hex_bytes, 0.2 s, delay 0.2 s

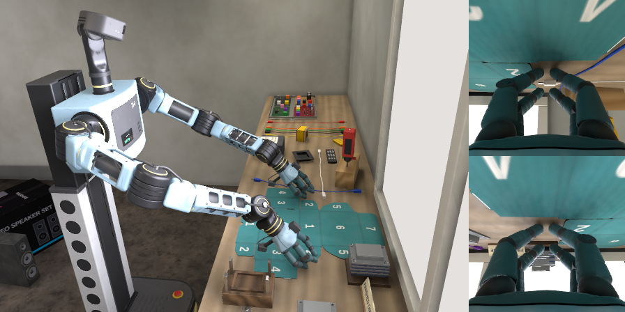R 168 750 889, 66 74 -11, 16 0 99, 7, tips 18 -12 131, 19 10 131, -19 12 131, -19 -12 131. L 229 750 1269, 66 74 -11, 16 0 99, 7, tips 18 12 131, 19 -12 131, -19 -12 131, -19 12 131. Base. Camera 776, -3 42 91, 100 6 0

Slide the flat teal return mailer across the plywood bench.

82C82F7E6800800800E9180080080080080F7FF8008008008008008008228297E0800800800E9A7F980D7FB800800800800800800800800800800800800
